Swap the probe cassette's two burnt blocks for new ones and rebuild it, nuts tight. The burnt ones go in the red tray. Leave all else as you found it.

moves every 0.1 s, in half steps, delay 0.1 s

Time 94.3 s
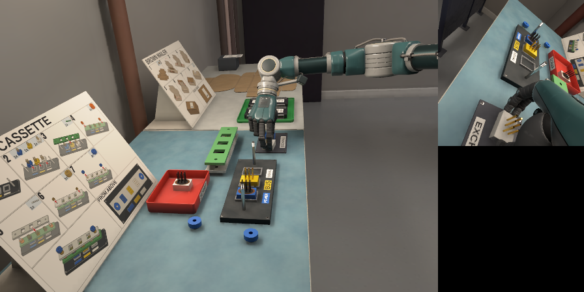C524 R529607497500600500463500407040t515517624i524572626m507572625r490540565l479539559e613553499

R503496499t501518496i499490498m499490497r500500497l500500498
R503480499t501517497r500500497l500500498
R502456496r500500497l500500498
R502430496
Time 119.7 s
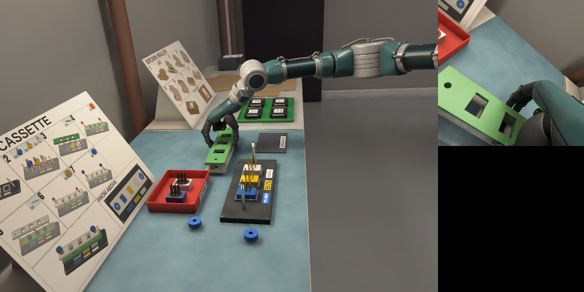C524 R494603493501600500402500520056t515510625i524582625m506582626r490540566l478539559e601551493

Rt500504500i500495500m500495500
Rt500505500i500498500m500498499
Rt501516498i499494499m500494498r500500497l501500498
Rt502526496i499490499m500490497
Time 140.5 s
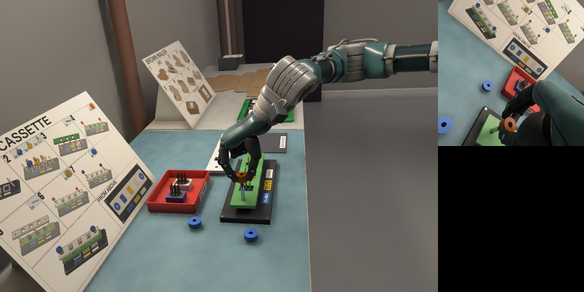C524 R505588413500600500402500521014t516532625i523560625m506562626r490543556l478542551e580547474

hold
hold
R502500496501500503500t499512497
R502502496505500507500
R502504496508500506500
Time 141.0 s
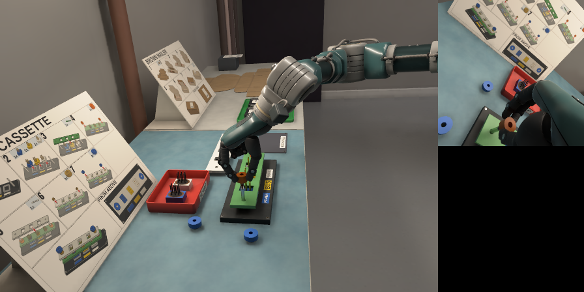C524 R504588413499600501402499521014t516532625i523560625m506562626r490543556l478542551e580547475

R502508496
R502510496
R504512497
R504510497
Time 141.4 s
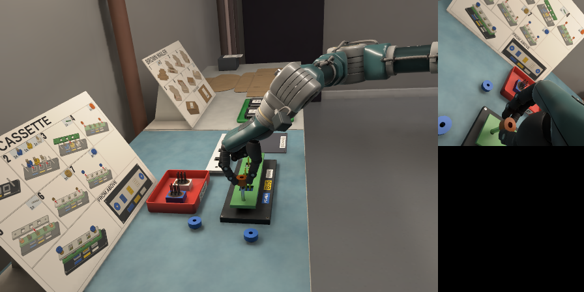C524 R504590413497600504402496521014t515532625i523560625m506562626r490543556l478542551e579548474

R503512499
R501512498
R501512498
R502510496
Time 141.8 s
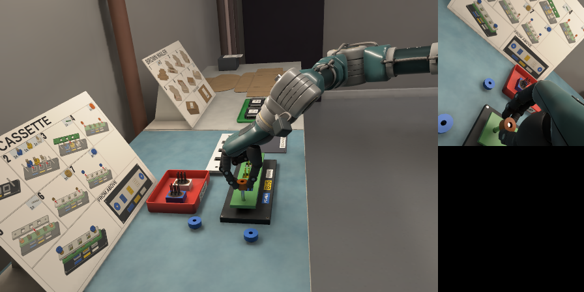C524 R504592413497600504402496521014t515532625i523560625m506562626r490543556l478542551e580549474

R504510497
R503510499
R503510499
R501512498
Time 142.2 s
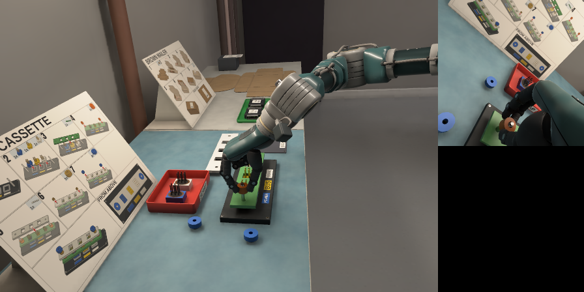C524 R505595414497600504402496521014t515532625i523560625m506562626r490543556l478542551e580551474

R502512496
R502510496i500498499
R501510498e501496503
R501510498e500500500
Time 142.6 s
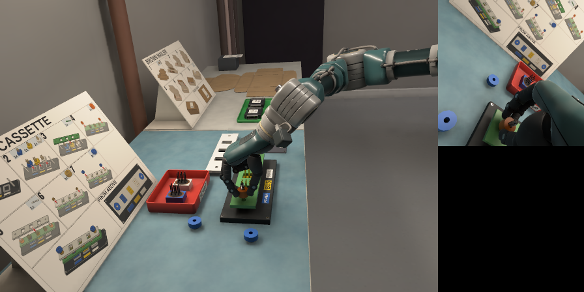C524 R504597413497600504402496521014t515532625i524560625m506562626r490543556l478542551e580552474

R503510499e502504501
R504512497
hold
R501502498
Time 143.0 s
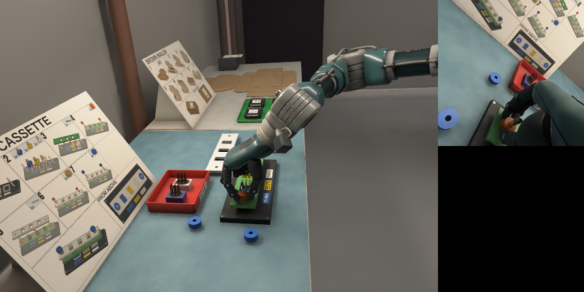C524 R505600413497600504402496521014t515532625i524560625m506562626r490543556l478542551e580552474

hold
hold
Rt499509498i500498500m500493497
Rt500502499i500499500m500498499
Rt500499500i500501500m500501500
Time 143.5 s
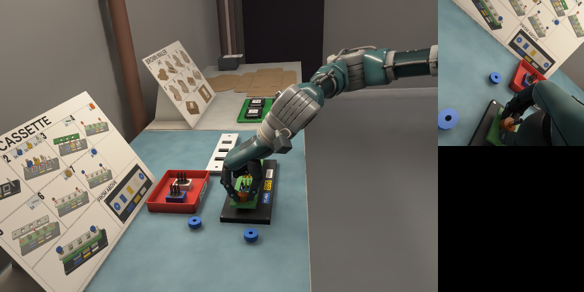C524 R504600414497600504402496521014t515531625i524560625m506562626r490543556l478542551e580552474

Rt500499500i500502500m500501500
Rt500499500i500503500m500502500
Rt500498500i500503500m500502500
Rt500494500i500506500m500506500r500499502l500499501
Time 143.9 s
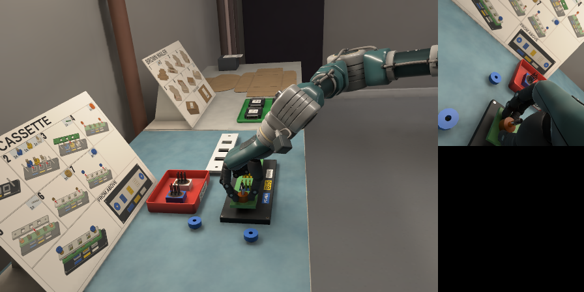C524 R504600414497600504402496521019t515530625i524563625m506564626r490543556l478542551e580552474

R501492498t500493499i500507500m500507499r500499504l500498504
R504480497m500505499r500497504l501497504
R504466497i500503500r500499505l501499505
R503452499
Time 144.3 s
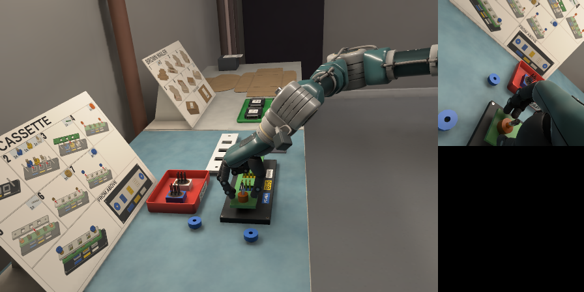C524 R505597413497600504402496521032t515523624i524570625m506571625r490540560l478539555e580552474

R501442498r500500502l500501503
R501438498r500500502l500500502
R498450513t500495500i500506500m500505500r500500502
R495472547t500489500i500511500m500511500r500500502e520480528
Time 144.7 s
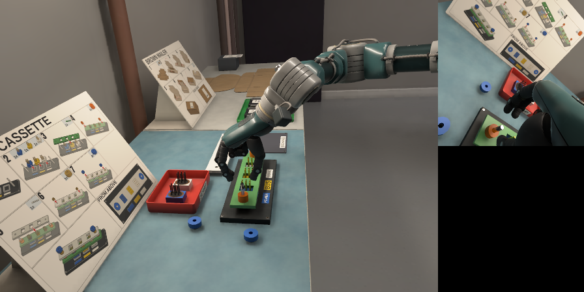C524 R504586414497600504402496521034t515522624i524571625m506572625r490540564l478539558e579547474

R490490580498500499500t500485500i500516500m500515500r500500502l501500501
R488502597t500488500m500512500
R485508602498500499500
R487512603
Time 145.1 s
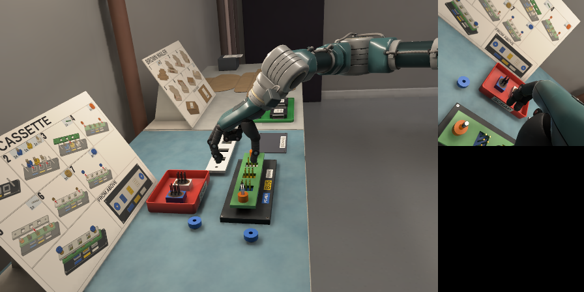C524 R502584431498600503402497521065t515507624i524587625m506587625r490540566l479539560e586545482

R487510603
R485510602498500499500e541496534
R485510602
R487510603
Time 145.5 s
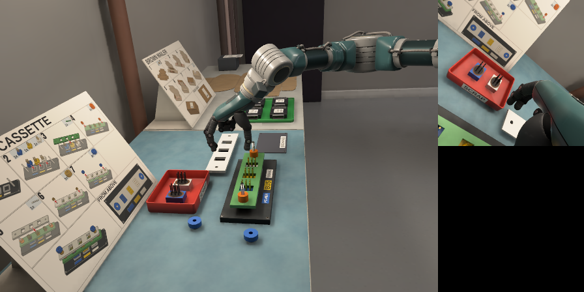C524 R499587453499600502402498521067t515506624i524588625m506588625r490540566l479539560e595546489

R487510603500500500500
R487510603498500499500
R486514600
R487524598500500500500
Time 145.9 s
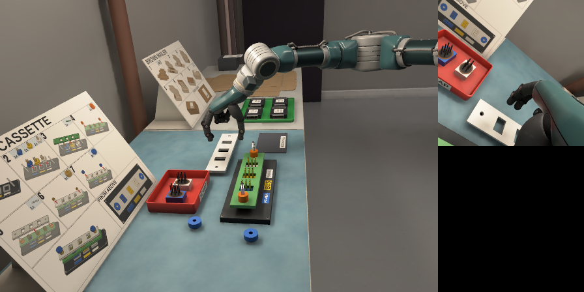C524 R496589474499600500402499521067t515506624i524588625m506588625r490540566l479539560e600546493

R489540586500500500500
R491554563e497514496
R495556538500500500500
R499546515
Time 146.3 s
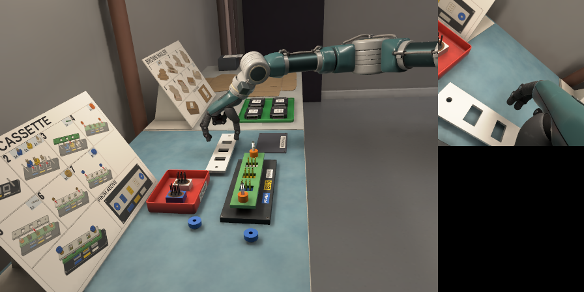C524 R494598491500600500402500521067t515506624i524588625m506588625r490540566l479539560e601548493

R503530504
R503512499
hold
hold
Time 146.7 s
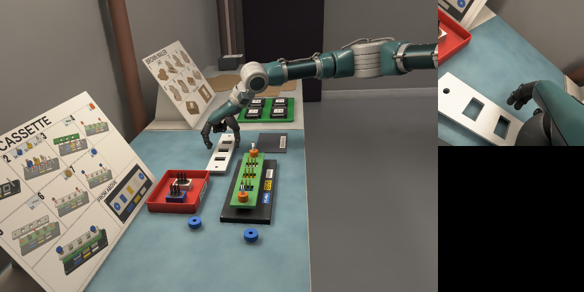C524 R494604493500600500402500520067t515506624i524588625m506588625r490540566l479539560e601551493

hold
hold
hold
R502496496
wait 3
R504508497
R504518497
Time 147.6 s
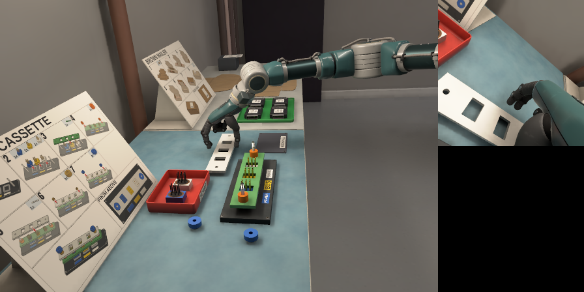C524 R494604492500600500402500521067t515506624i524588625m506588625r490540566l479539560e601551493

R503522499
R501518498t500505500i500496500m500497500
R502510496t500507500i500494500m500495500
R502504496m500495500
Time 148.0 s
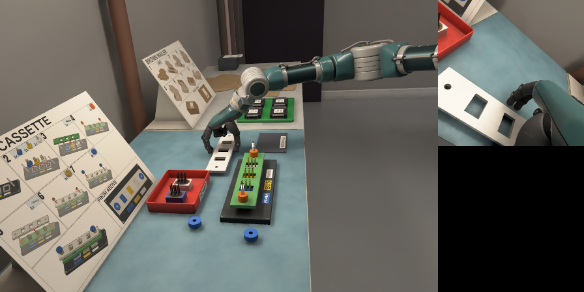C524 R494608493500600500402500521063t515508624i524585625m506587625r490540566l479539560e601552493

Rt500505500i500495500m500495500
Rt500504500i500495500m500495500
Rt500499500i500495500m500495500
Rt499500500i499499500m500499500
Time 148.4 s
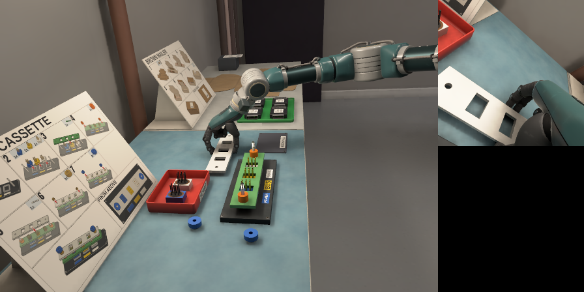C524 R494609493500600500402500521053t515512624i524580625m506581625r490540566l479539560e601553492

Rt500511499i499496500m500497499r500500499l500500499
Rt501523497i499492499m500493498r500500497l500500497
Rt502528495i499488498m500489497
Ri499487498m499488497r500500497l501500497
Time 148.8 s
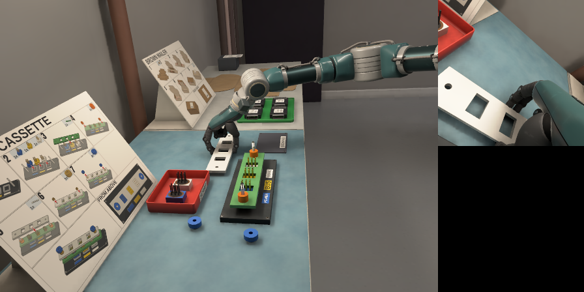C524 R494609492500600500402500521051t515514624i524580625m507580625r490540564l479539558e601553492

Rt502527495i499485498m499486497r500500497
Rl501501498
R504494497i499486498m500487497r500500497l500500498
R504482497
R502464496r500501497l500500498
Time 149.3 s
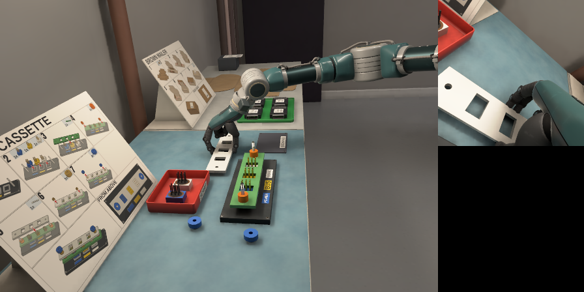C524 R494609492500600500402500521050t515514624i524579625m506579625r490540560l479540555e601553493

R502442496
R504426493
R510412476r499501499l500501499
R518408451e505466507
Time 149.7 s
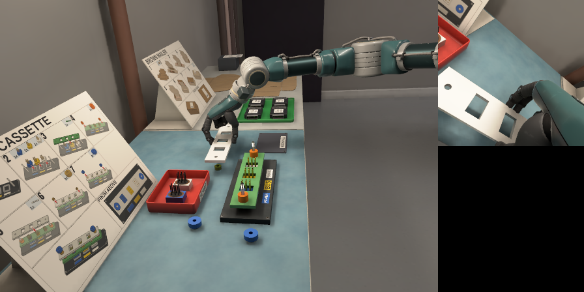C524 R494598492500600500402500521050t515514624i524579625m507579625r490541557l479540553e602549493

R525428423e502470505
R533456402t503527494r500501499l500501499
R536482391
R536492386
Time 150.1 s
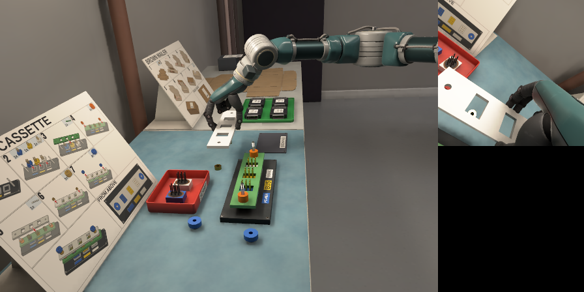C524 R499584478499600500402499521050t515514624i524579625m507579625r490542557l478541552e603544495

R536498386
R536500386500502500500e481498488
R533506396
R530512408
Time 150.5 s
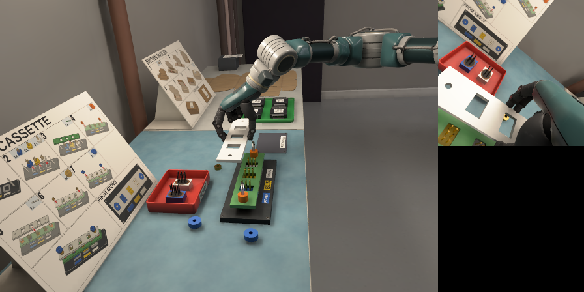C524 R505584455499600500402499521050t516514624i524579625m507579625r490542556l478542551e601544493

R522522437
R514524462
R508514484
R504504493
